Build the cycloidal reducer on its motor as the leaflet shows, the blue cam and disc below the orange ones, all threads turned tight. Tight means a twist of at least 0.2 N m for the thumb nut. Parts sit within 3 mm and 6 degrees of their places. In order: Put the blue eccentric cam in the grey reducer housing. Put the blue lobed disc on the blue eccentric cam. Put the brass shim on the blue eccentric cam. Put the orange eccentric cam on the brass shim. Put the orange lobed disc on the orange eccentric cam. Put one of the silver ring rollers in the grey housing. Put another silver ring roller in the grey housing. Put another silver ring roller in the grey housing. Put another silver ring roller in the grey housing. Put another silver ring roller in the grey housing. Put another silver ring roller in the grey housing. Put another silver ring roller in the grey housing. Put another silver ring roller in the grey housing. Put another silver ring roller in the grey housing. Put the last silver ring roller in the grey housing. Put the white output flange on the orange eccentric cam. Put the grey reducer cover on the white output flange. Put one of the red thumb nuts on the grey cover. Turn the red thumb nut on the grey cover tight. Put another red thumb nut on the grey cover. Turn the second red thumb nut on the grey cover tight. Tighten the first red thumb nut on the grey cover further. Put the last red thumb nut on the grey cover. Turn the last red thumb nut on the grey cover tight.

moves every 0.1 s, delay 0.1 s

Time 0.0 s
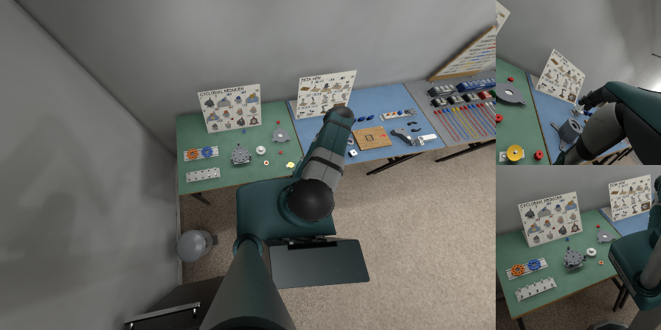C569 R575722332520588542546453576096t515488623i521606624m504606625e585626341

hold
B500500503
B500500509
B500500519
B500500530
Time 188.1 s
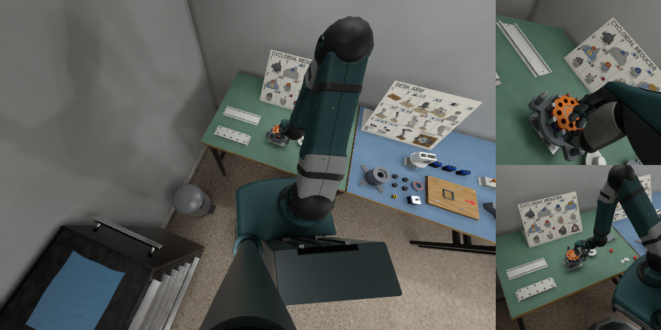C569 R550697370500600499509501600014t515533624i524562625m507562625e550557332

hold
hold
hold
Rt500498500i500502501m500499500
Rt500489502i500513503m499494496
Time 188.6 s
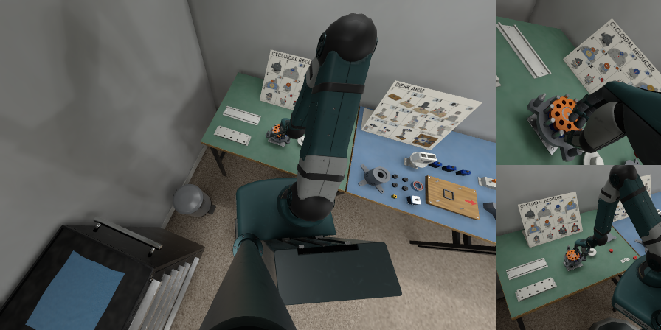C569 R550695370500600499509501600014t515533624i524562625m507562625e550555331

Rt500474502i497528502m498482476
Rt500465500i494536499m499482460
Rt500466497i494531496m500490461
Ri494517496m501500475
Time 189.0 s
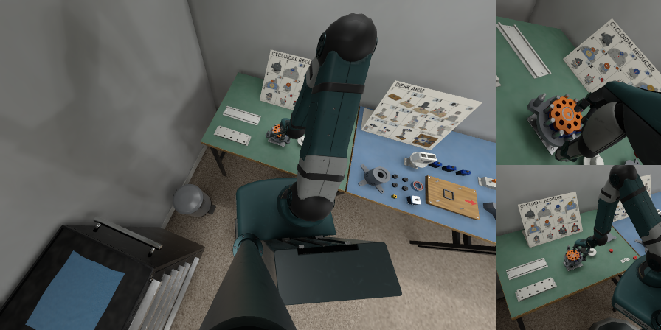C569 R550695370500600499509501600050t515504626i520595627m505542593e550555331

Rm501501488
hold
Rm500500498
R504499500500499499500t500516501i499489501
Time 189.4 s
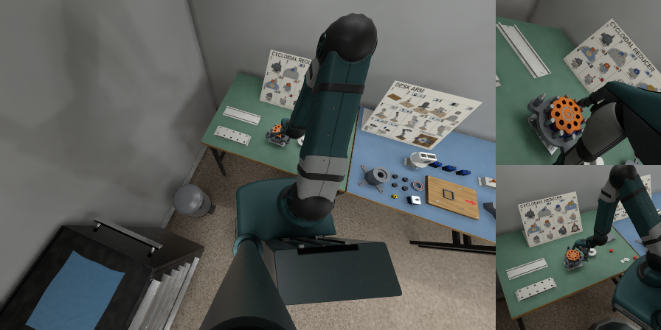C569 R550695370500600499509501600071t515488623i515605624m506543575e550555331

R510499501500499497500
R521499503500499495500t500514501i500486501
R533499505500498492500t500511500i500488500
R543499506500497490500t500513500i500487500
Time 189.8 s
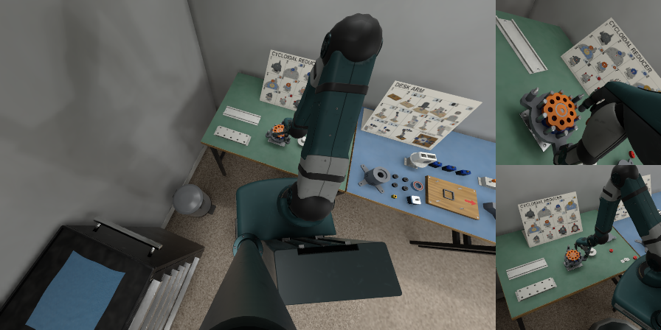C569 R556695371505600499508500600048t515504625i515591625m506543575e553555330

R548499507499496489500t500512500i500489500
R550502507499496488500t500503500i500497500
R551507507500496488500t501513498i502485498m500500498
R546517505501497489500t500502500i500496500m501500500
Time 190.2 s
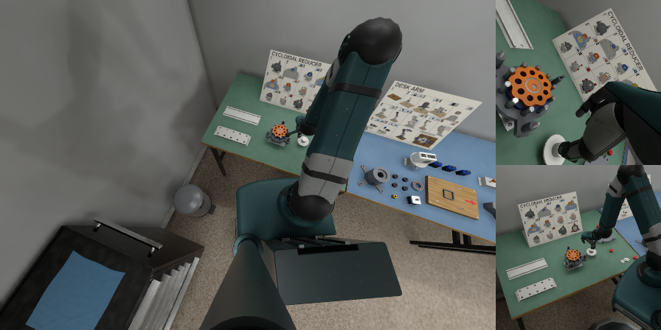C569 R575696374520598499502500600031t515515625i515580625m506543575e562556329

R536527504501498491500i500498500
R523531502500499494500m500500501
R512526500
R504516499
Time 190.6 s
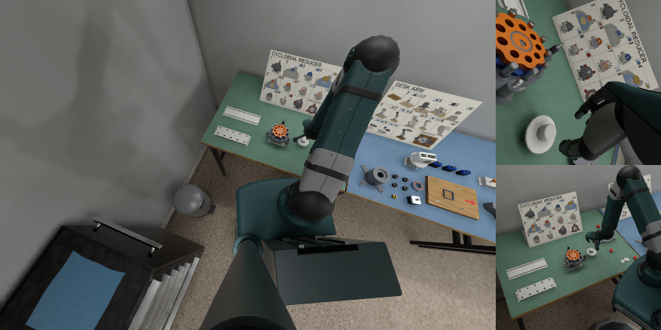C569 R588706376530595500499500600026t515518625i515575625m506543574e571566334

hold
R500501500
hold
hold
R499506500500497497500
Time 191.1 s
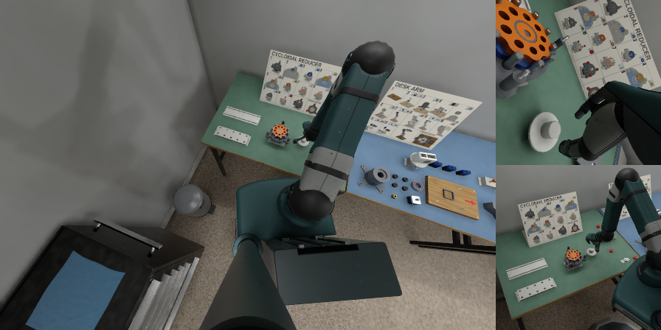C569 R589709376531595500500500600027t515518625i515575625m506543574e572570336

R499513499500494495500
R499521499500493494500
R499524500501494495500
R499523500
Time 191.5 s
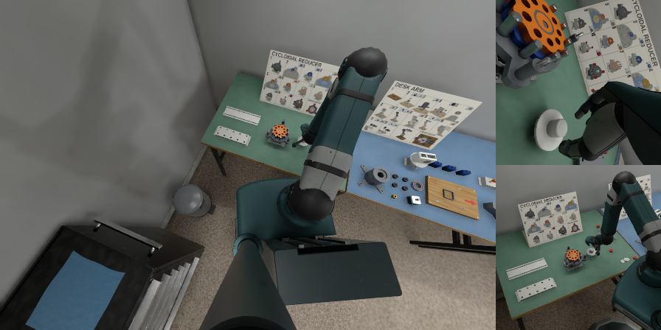C569 R589715376537593503492500600027t515518625i515575625m506543574e573575339

R499518500500499499500
R500510500
hold
hold
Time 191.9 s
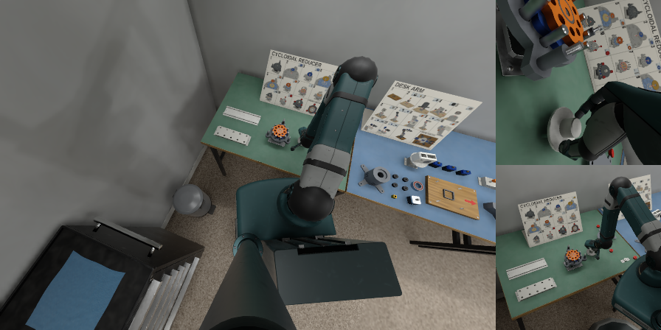C569 R589721375538592504490500600027t515518625i515575625m506543574e574583342

hold
Rt500507500i500496500
hold
Ri500496500
Rt500505500i500496500
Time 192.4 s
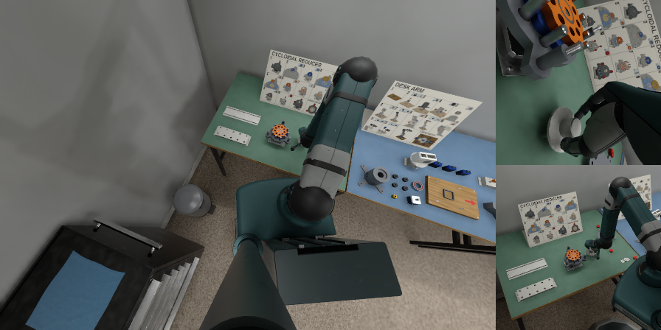C569 R589721376538592504490500600020t515523625i515572625m506543574e574583342

Rt500505500i500496500
Rt500505500i500496500
Rt500501500i499500500
Rt500502499i500499500m500500499
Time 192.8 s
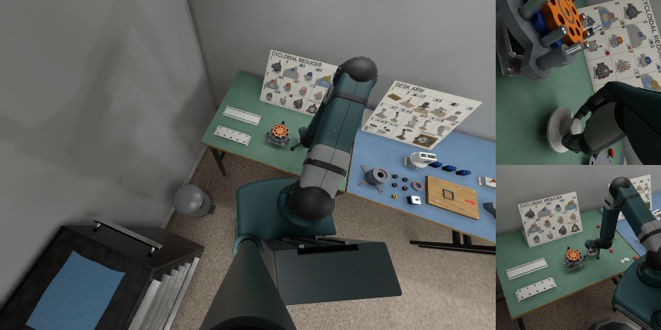C569 R589721376538592504490500600014t515527625i515570625m506543574e574583342

R500500500500501501500m500500498
R500500501500504503500t500503499i500497499
R501499501500508507500
R502499501500513511500t500502500m500500499
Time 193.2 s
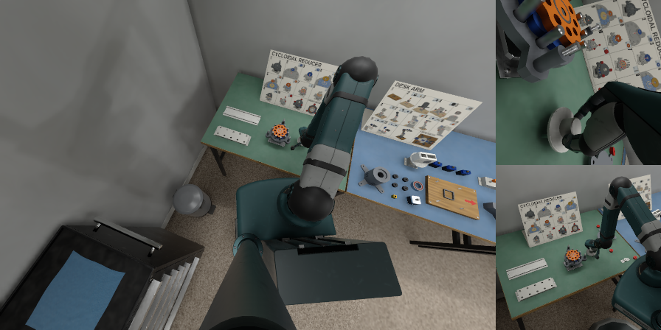C569 R589721376535593503494500600014t515527624i515569625m506543573e574582342

R503499501501517514500i500498500
R503500500501520515500
R503500499502522516500
R503500499504522516500
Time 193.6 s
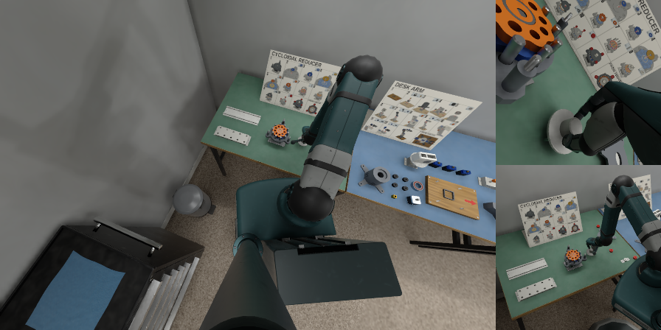C569 R589721376516599497518500598014t515527625i515570625m506543572e575581340

R503500499505522515500
R503500499506522514500
R503501498507521513500
R503501498508520512500
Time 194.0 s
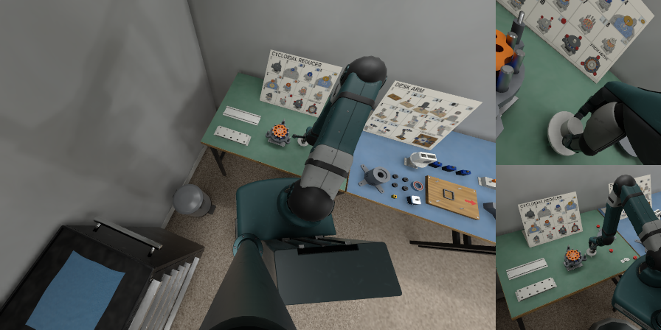C569 R589721376495600503548500588014t515527625i515569625m506543572e577581339

R502501498507517510500
R501500498505512507500
R501500499503507504500
hold
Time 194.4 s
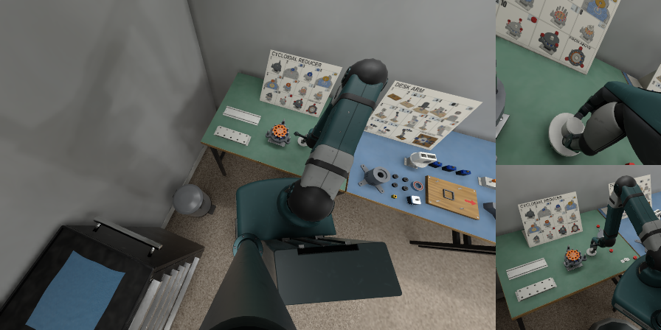C569 R589721375484598514566500575014t515527625i515569625m506543572e579582339

hold
hold
R500500499501503501500
R500501499503505503500
R500501499504507504500
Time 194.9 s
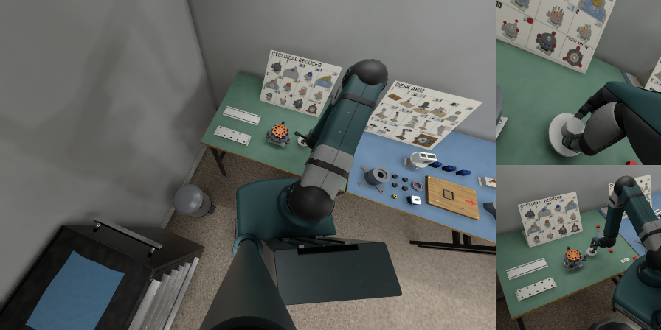C569 R590721375483597515568500574014t515527625i515569625m506543572e579582339

R501500499504507504500
R501500499
R500500499501502501500
R500500500
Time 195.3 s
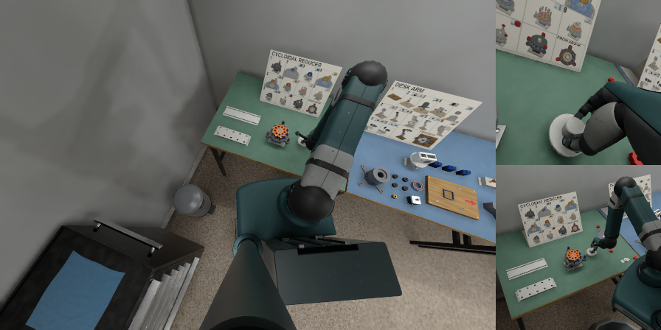C569 R590721375480596522574500568014t515527625i515569625m506543572e580584339

hold
Rt500504499i500496499
Rt500508498i501492498m500500499
Rt501512497i502488497m500500497
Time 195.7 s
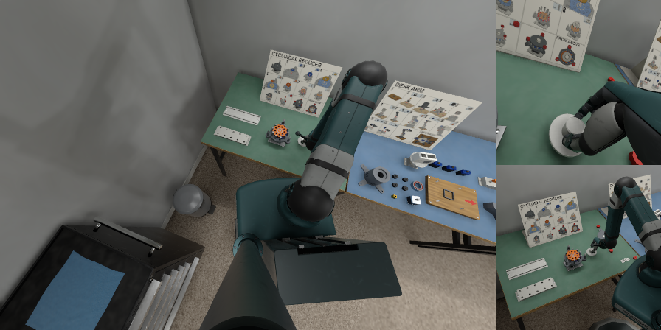C569 R590721375480595522574500567013t515528625i515569625m506543572e580584339

Rt501512497i502488497m500500497
Rm500500497
R500496500m500500497
R500492500m500500497
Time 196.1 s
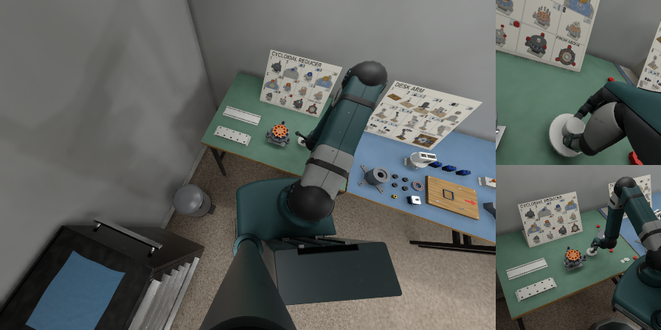C569 R590721375480595522574500567012t515529624i516568625m506543568e580584339

R499487500m500500497
R497482500500499500500
R491472502500498500500m500501498
R485462503500496500500
